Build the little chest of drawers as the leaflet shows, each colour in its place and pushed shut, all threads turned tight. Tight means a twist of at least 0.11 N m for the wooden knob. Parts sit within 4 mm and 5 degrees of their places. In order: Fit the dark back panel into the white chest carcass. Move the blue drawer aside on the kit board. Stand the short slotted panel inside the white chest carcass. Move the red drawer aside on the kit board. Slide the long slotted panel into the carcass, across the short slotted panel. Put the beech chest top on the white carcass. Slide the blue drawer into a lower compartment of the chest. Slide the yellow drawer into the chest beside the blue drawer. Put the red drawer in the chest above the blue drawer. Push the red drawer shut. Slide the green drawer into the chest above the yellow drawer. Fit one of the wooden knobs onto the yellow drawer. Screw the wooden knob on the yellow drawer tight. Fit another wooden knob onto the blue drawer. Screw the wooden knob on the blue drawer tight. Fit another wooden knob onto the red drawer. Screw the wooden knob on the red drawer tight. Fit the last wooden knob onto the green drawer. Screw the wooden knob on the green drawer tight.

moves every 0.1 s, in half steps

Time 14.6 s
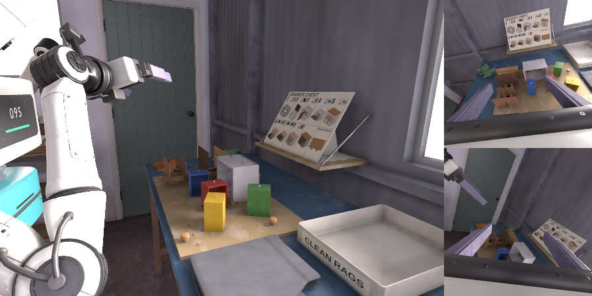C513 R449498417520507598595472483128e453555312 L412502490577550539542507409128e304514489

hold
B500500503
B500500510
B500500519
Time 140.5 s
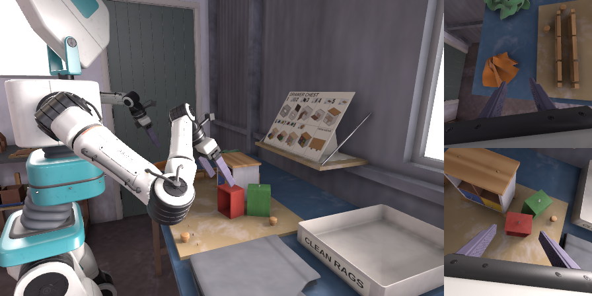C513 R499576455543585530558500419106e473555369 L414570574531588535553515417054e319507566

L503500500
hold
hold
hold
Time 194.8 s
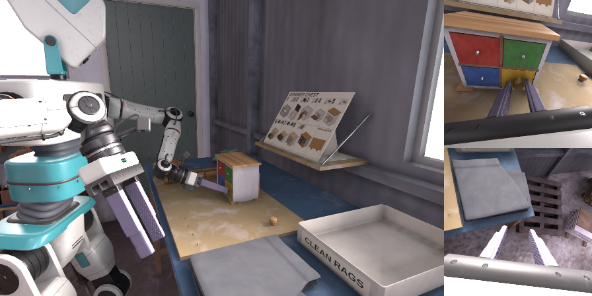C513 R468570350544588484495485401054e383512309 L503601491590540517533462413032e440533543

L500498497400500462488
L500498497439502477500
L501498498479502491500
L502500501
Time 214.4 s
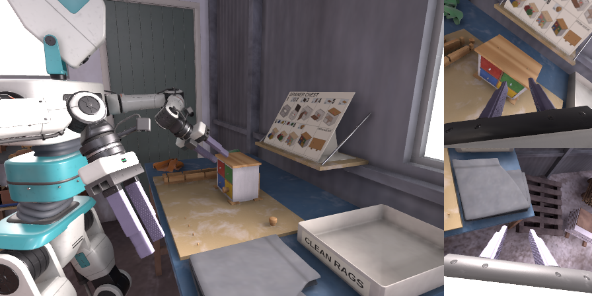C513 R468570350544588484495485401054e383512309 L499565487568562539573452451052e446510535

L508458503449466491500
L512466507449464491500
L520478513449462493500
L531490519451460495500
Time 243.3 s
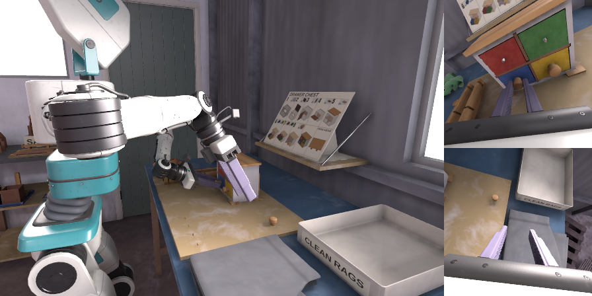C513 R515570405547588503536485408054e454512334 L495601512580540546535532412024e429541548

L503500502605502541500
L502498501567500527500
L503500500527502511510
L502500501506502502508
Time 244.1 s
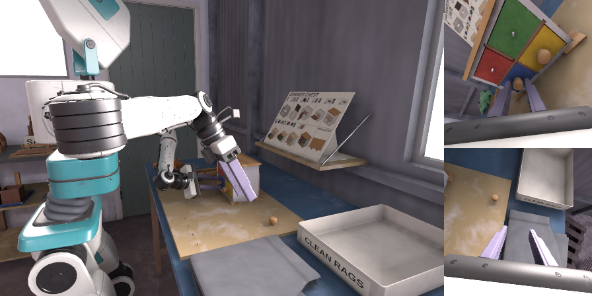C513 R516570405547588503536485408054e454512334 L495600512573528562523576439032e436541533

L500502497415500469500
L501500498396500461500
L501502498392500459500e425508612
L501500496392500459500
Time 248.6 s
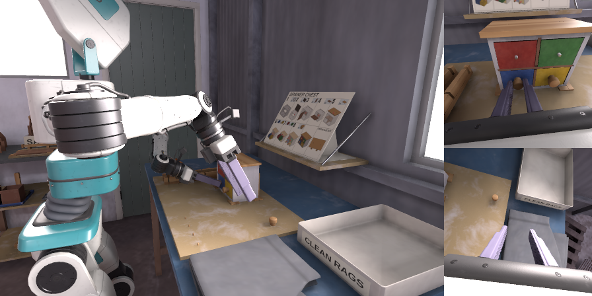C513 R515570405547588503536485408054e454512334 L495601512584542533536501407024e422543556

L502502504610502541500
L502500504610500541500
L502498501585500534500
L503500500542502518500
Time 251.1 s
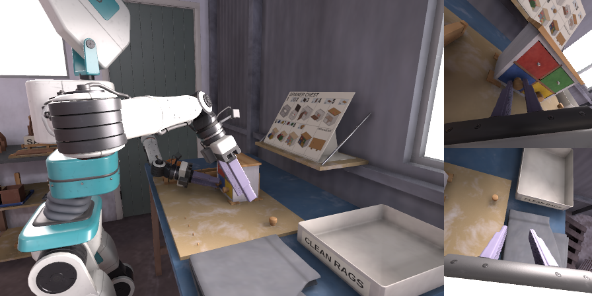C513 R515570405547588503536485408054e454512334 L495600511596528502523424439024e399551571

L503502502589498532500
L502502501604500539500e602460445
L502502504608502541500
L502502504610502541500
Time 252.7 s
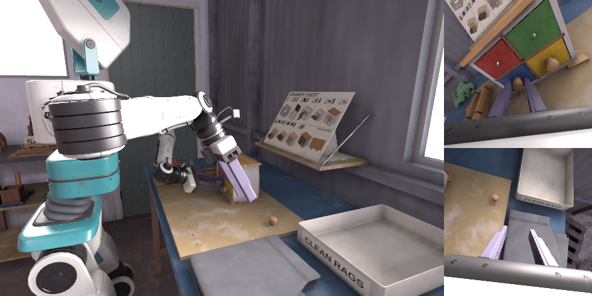C513 R516570405547588504536485408054e454512334 L495601512578539549533540415032e432541542

L502500497392500459500
L501502496392500459500
L500500497392500459500
L501498498392500459500e399530571
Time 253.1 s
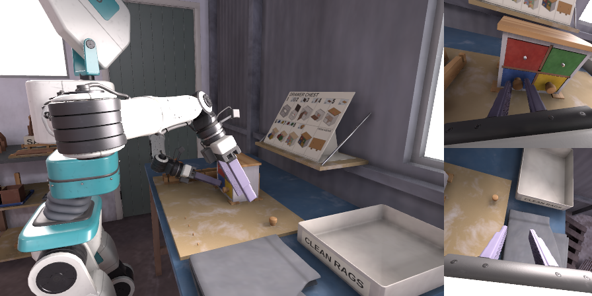C513 R515570405547588504536485408054e454512334 L495601512591538515533455417032e412545565

L501498498398502461479
L500500497434502474500
L498502499475502490500
hold
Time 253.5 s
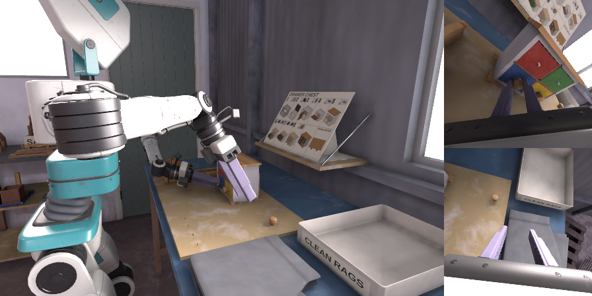C513 R515570405547588504536485408054e454512334 L495600511596526501522421442024e399551571

L500500500504500501500
L502500501536498513500e537482488
L502502501577498528500
L502502501601500536500e596462448
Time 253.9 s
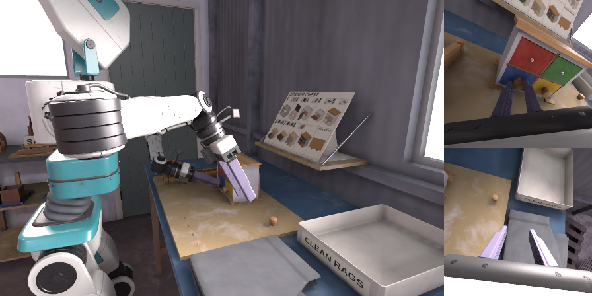C513 R515570405547588503536485408054e454512334 L495601512592537514532453418024e406547568

L500502503608500541500
L500502503609500542500
L500502503610502541500
L500502503610502541500
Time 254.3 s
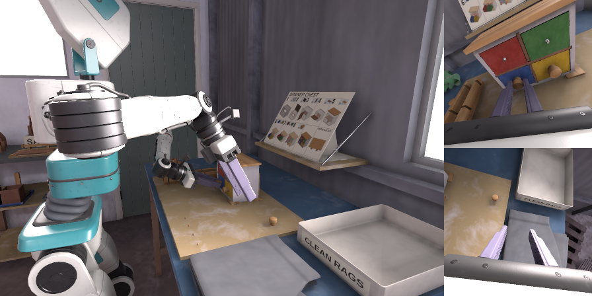C513 R515570405547588503536485408054e454512334 L495601512580540544535527410025e427542550

L500498503609500542500e563488381
L503496500578500530500
L503496500537502514500
hold
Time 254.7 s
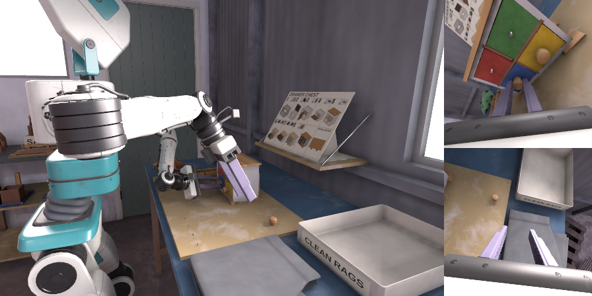C513 R515570405547588503536485408054e454512334 L495600512573526563523578441024e436541532

hold
L502500501502500501500
hold
L503500500502500501516
hold
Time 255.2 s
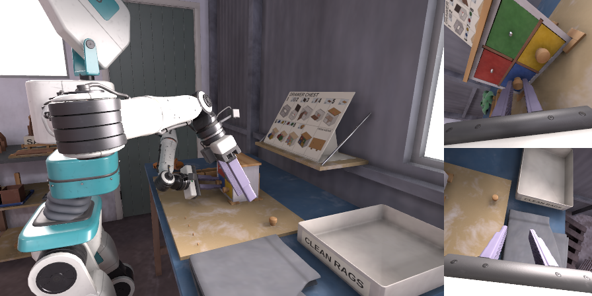C513 R515570405547588503536485408054e454512334 L495600512573527563522578442024e436541532

hold
hold
hold
hold
R493500515503494502497 L494498495
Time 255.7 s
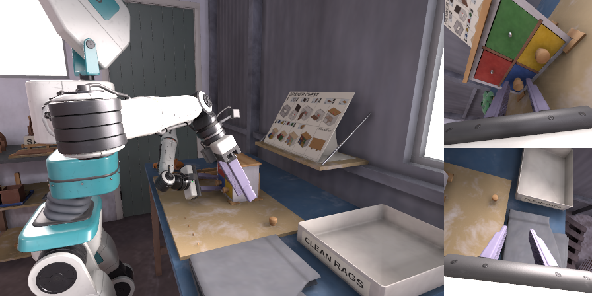C513 R515570405547588504536485408054e454512334 L495600512573526563522578442040e436541531

R483500535509484505500 L485496490
R467500565518470509500 L473492486496498499500
R453498593527458514500 L463486489491498498500
R444486616536448516500 L455478508480494497500e501472524
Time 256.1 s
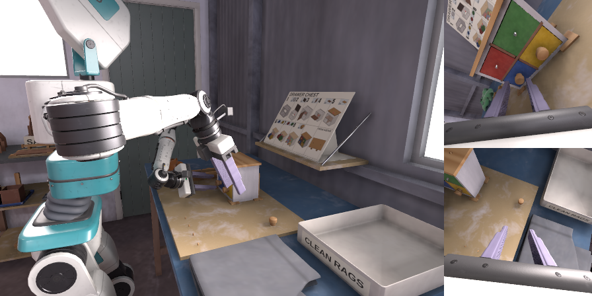C513 R507569422535589529559503419051e454512333 L488598510572529562523575438040e436541532

R439472630544444512500 L452472536467488494500e498450552
R443450631551448507500 L451470566455484493500e476448593
R451428624554454502500 L451468586446478491500
R467408617558464494500 L452464594442474490500
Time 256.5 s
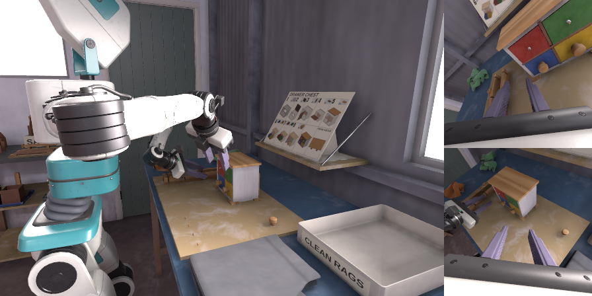C513 R495557450514571569583530453051e455513334 L477591525567547558537546419040e430530551

R484394604561474490500 L452464594443472491500
R509380586562486485500 L450464593445468492500
R533374569560496481500 L450462593445466495500
R559376548556510478500 L449462595448464498500
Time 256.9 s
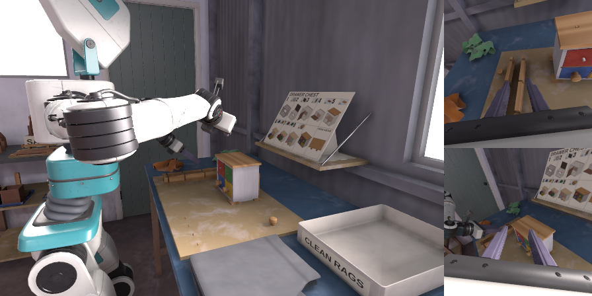C513 R499531467514532594590535475051e457514336 L466582545557567548558508419040e403522578

R576386529549520480500 L451464591453464499500
R571416510535522484500 L462472572463468499500
R561450497523520490500e505488504 L471480553474476500500e450488512
R557464492516520492500e505480504 L475484544479480501500e437484509
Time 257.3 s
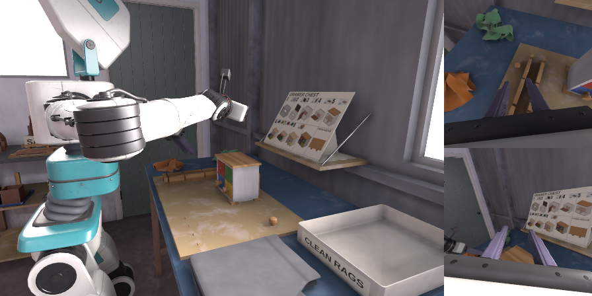C513 R512516469529509595590532470051e460514338 L459577558548577541573490433040e377516587

R556464490513522493500 L475482544479482501500
R547472491512520494500 L479484540482482501500
R547482486508518496500 L485490529487486500500
R548492481504518498500 L487490523490488500500
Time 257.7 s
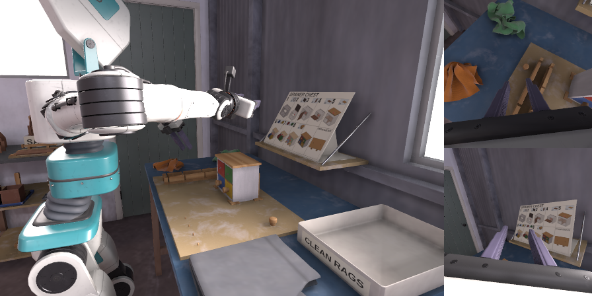C513 R525509467544499590585532458051e460505339 L454573567543583535582480446040e365514587

R546494480501518498500 L487490523489488501500
R545494482501518498500 L487490523489488501500
R544494483502518497500e504480508 L487490523490490503500
R561500471501526498500e507480513 L487492523490490503500
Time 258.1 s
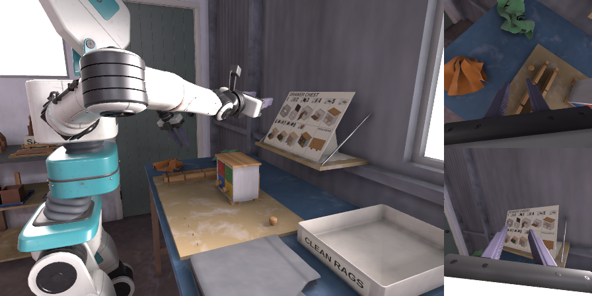C513 R535507463556496582579531447051e461498341 L451571572539587531586477455040e359514587

R594512452495540503500e511468521 L488490521489488501500
R613530434487550507500e515462530 L491492518492490501500
R612556422477552513500e517462534 L495496509
R598580417470550519500e519466538 L499500502
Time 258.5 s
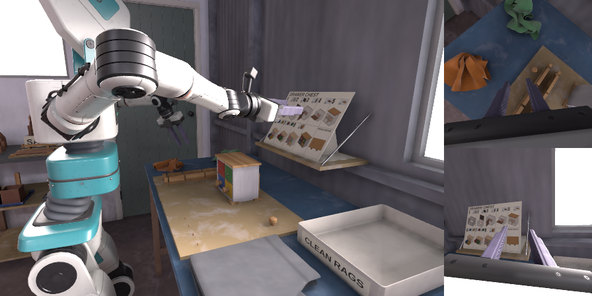C513 R559516448582510557553527419051e464491347 L449570575537588529589476461040e356514587

R580598418463546527500e521468542
R558614423459540536500e524472547
R533626429455532544500e527478549
R508634438455522551500e529488551
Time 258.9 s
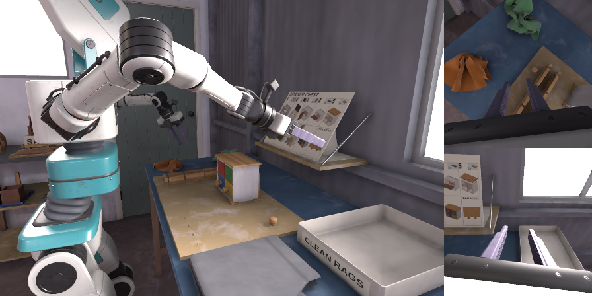C513 R570542431585547524523507403051e469486357 L449570575537588529589476461040e356514587

R485636450456514559500e535508550
R465634470459506565500e541532548
R443628491464498568500e546552549
R429620510473490570500e546564554
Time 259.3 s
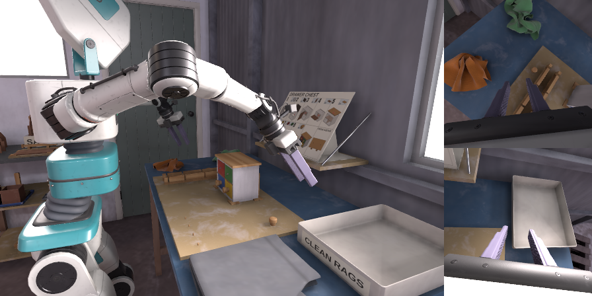C513 R563567425558582504521490403051e477492367 L449570575537588529589476461040e356514587

R420612531483488570500e543560569
R420602547491488567500e537556582
R430590554497490556500e529554583
R446578546501494541500e520550572
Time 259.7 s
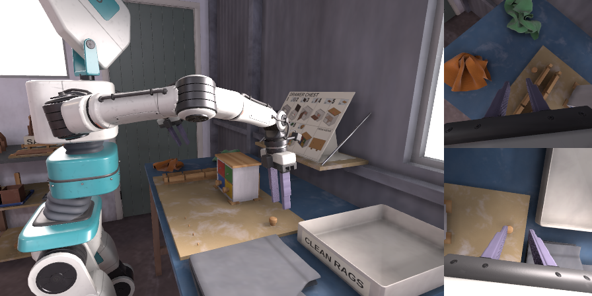C513 R544592436508600499534496406051e486505384 L449570575537588529589476461040e356514587

R468566531503496525500
R485550516
R495532506500500503500
R500516500
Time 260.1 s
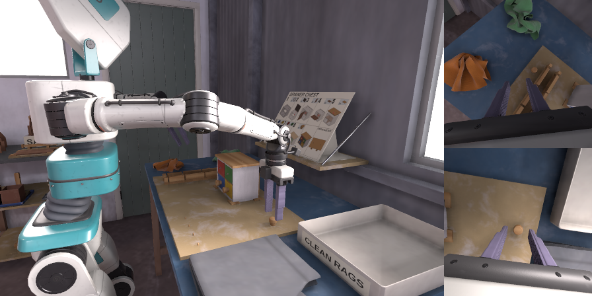C513 R541602439500600500535500406051e487513391 L449570575537588529589476461040e356514587

hold
hold
R500500500
hold
R500504500
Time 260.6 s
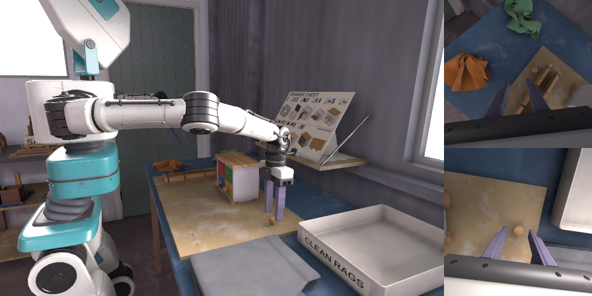C513 R541602439500600500535500407051e487513392 L449570575537588529589476461040e356514587

R500514500
R500520500
R502520501503500500500
R502514501501502498469
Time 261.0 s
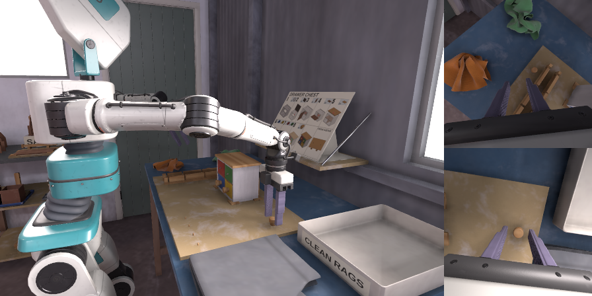C513 R541606439500600501535500406051e487515392 L449570575537588529589476461040e356514587

R500508497
R500504500500500500500
hold
hold
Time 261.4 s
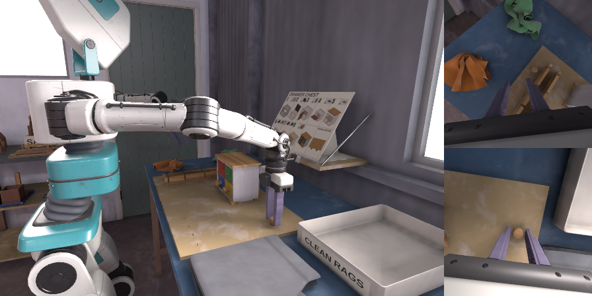C513 R541607439500600500535500406025e487516392 L449570575537588529589476461040e356514587

R500500500
hold
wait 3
R500492500
R500482500
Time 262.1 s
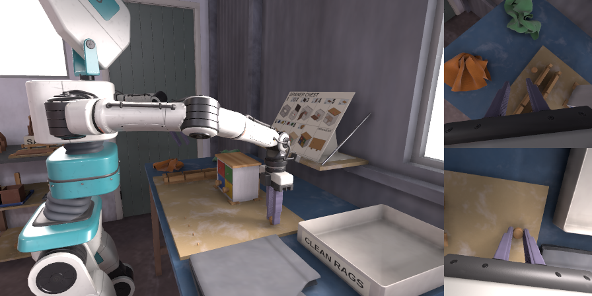C513 R541606439500600500535500406024e487516392 L449570575537588529589476461040e356514587

R500460500
R500440500e498462493
R500424500
R498422499
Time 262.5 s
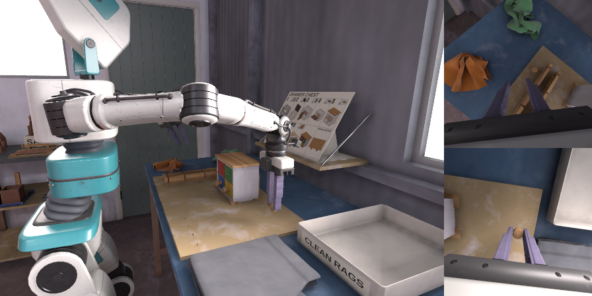C513 R541594439501600500535500406024e487509390 L449570575537588529589476461040e356513587

R498440499
R500460500
R500482500
hold
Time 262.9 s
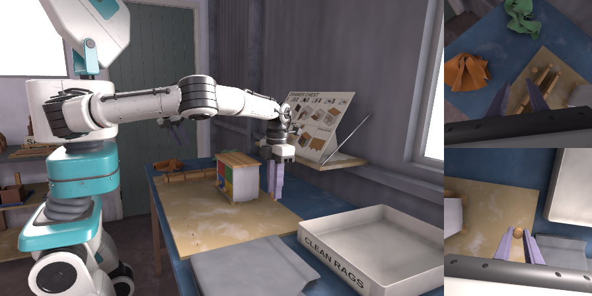C513 R541584439500600500535500406024e486505389 L449570575537588529589476461040e356513587

hold
B499500499
B495500489
B488500472
L501498498 B481501455
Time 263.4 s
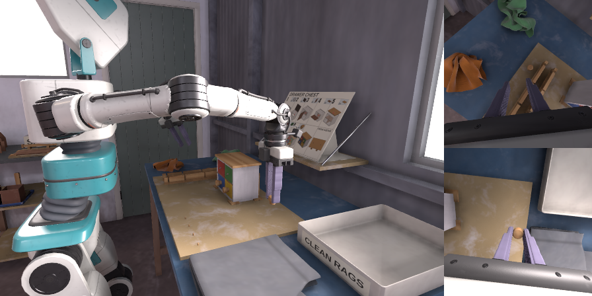C513 R539585432500600500531500405024e481505384 L452570571538588527587476457040e359513587

R499498494 B477501446
B477501446
L500500500 B481501456
B488501473
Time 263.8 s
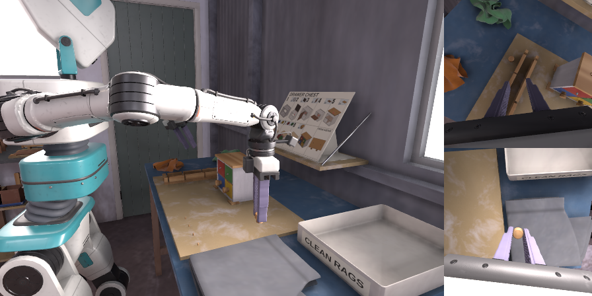C513 R524584403501600501516501401024e461505365 L461570555542588521579476444040e372513585

L500502503
R501502506 L500502503
R502502504
hold
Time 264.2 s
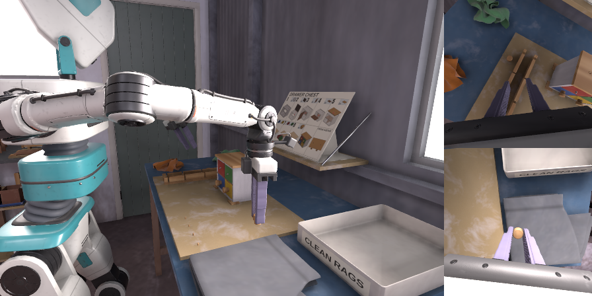C513 R523585401500600500514500401024e459505364 L462570554542588521578476443040e373513585

hold
hold
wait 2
Re501516496
Re499532489
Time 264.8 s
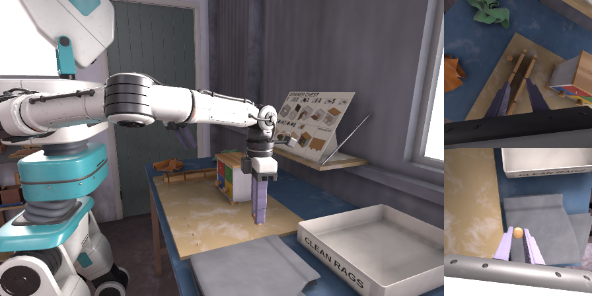C513 R523584401500600500515500401024e459506363 L462570554542588521578476443040e373514585

Re500540490
Re501538493
Re500534497 Le500500500
Re500532500 Le500502500
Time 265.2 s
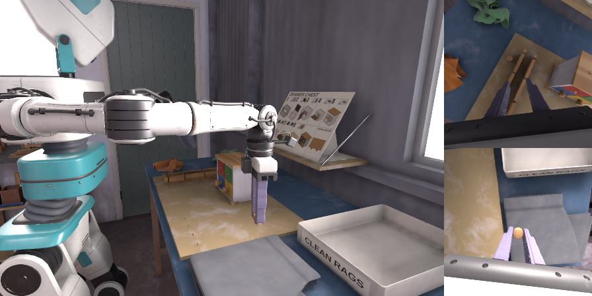C513 R523584401500600500514500401024e459514362 L462570554542588521578476443040e373513585

Re498534499
Re499532502
R499500502e498534503
R499500512501496496500e497520498
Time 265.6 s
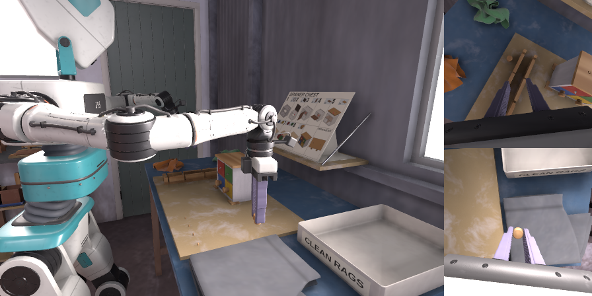C513 R523584401500600501514501401024e458521362 L462570554542588521578476443040e373513585

R494504523500488490500e494514488
R489502543502478481500
R483502563505470474500
R479502582506464467500
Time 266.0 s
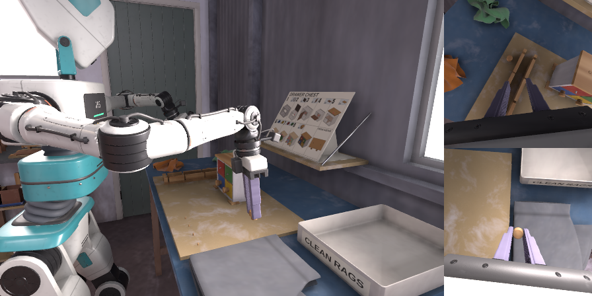C513 R521585410514599503529499404024e456525357 L462570554542588521578476443040e373513585

R474504594504458462500
R473502599501456460500
R473502599499456459500
R472500600498458458500
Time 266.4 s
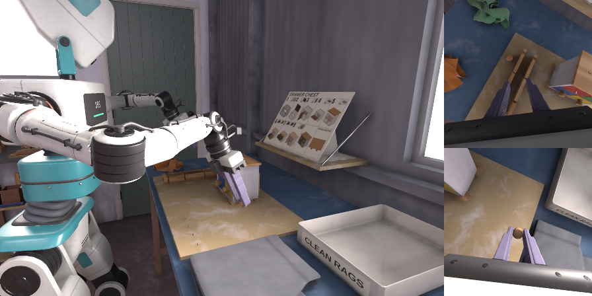C513 R515585431541590513557486419024e454529355 L462570554542588521578476443040e373513585

R472500600493460457500
R473498599489462456500
R472498597486464453500
R472498597484466452500
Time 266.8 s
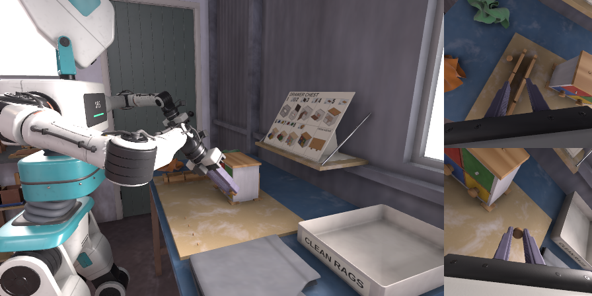C513 R508585453564573522568458440024e457533364 L462570554542588521578476443040e373513585

R473496596483468451500
R472494595481472450500
R470494596477476449500
R470494596475478447500
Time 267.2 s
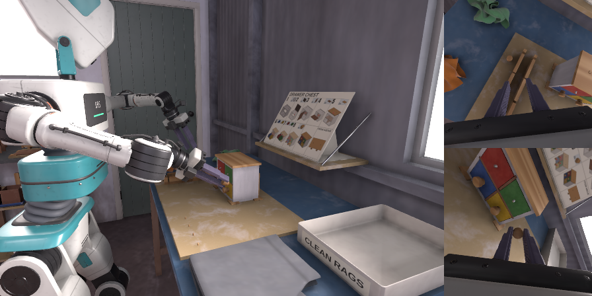C513 R501584475582549529557426463024e460538383 L462570554542588521578476443040e373513585

R470492596475480447500
R468492597474484449500
R467494594474488449500
R471496586474492452500
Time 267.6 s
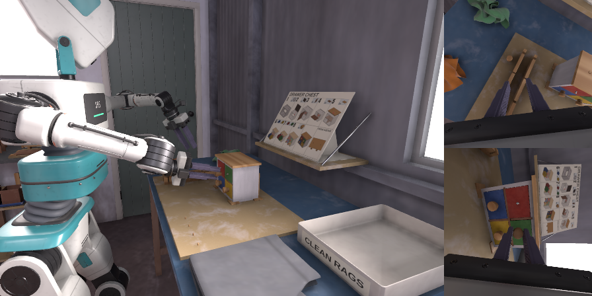C513 R495583494592523533530406483024e456542408 L462570554542588521579476443040e373513585

R478496577476494459500
R490498558482496471500
R501502541489496481500e474514536
R507506521e485518509
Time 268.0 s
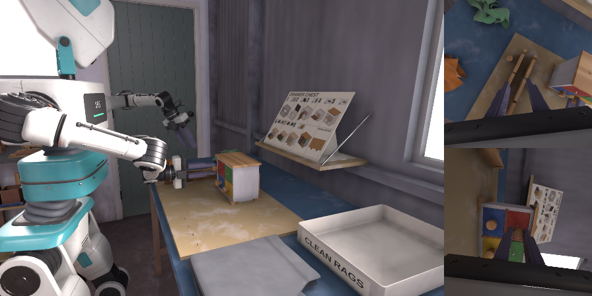C513 R491583510594500534500400499024e447546424 L462570554542588521578476443040e373513585

R508506506e494516495
R506504502
R503500500
hold
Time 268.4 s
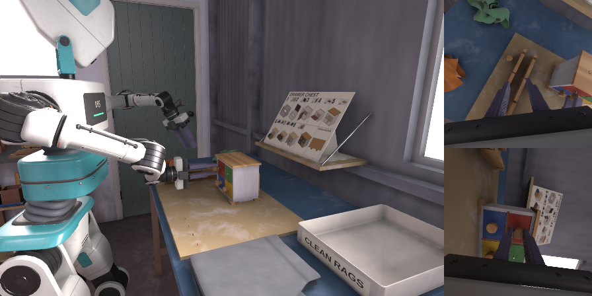C513 R493583511594500535500400500024e447548423 L462570554542588521578476443040e373513585

hold
hold
R503500502498500499500
R508500503
R508500503
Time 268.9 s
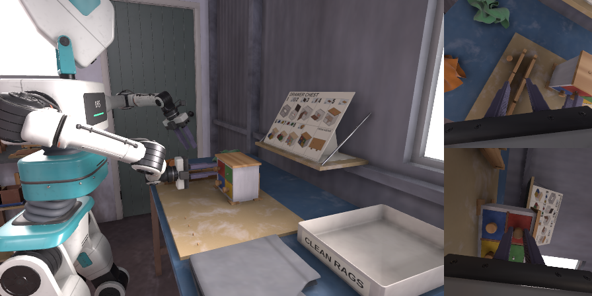C513 R494583511594500535500400501024e447548423 L462570554542588521578476443040e373513585

R508498503
R509498505
R509500505
hold
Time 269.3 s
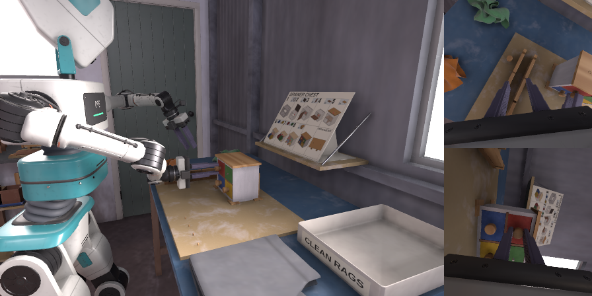C513 R495583512594500535500400500024e446547424 L461570554542588521578476443040e373513585

R500500500
hold
hold
hold
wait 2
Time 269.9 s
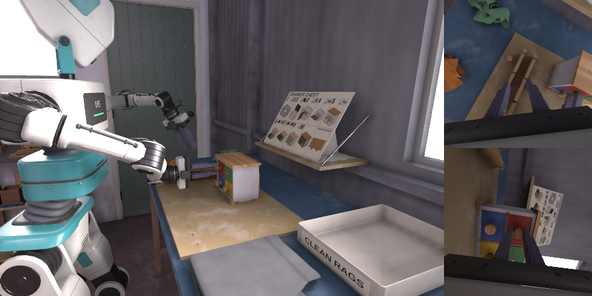C513 R495583512594500535500400500024e446547424 L462570554542588521578476443040e373513585

R501500498546500516500
R501500498589498532500
R501500498603498537500
R501500498603500537500
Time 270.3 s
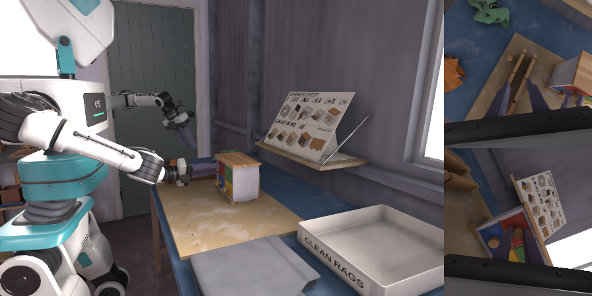C513 R495583512593500536522422442024e445554420 L462570554542588521578476443040e373513585

R501500498604500539500
R501500498604500539500
R501500498604500539500e481532488
R502500501603500537500
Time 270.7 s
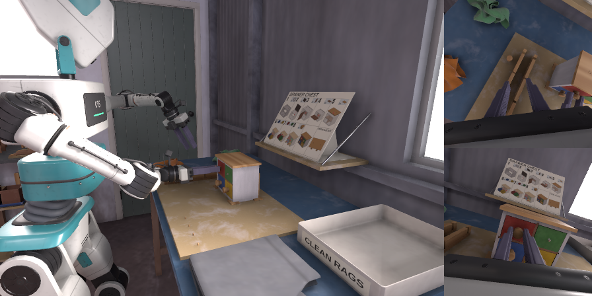C513 R495583511593500536536495407024e441562416 L462570554542588521578476443040e373513585

R502500501603500537500
R501500498604500539500
R501500498604500539500
R502500501604500539500e475524496
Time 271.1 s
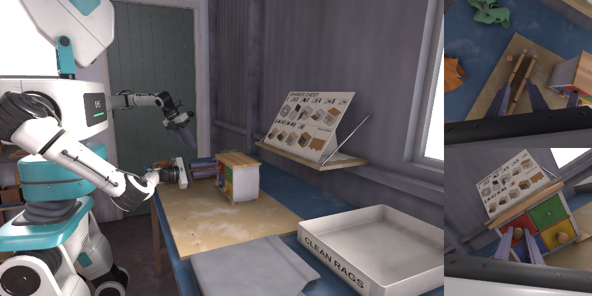C513 R495583511593500536525572435024e435570413 L462570554542588521578476443040e373513585

R502500501604500539500
R502500501604500539500
R502500501604500539500
R502500501604500539500e477516500
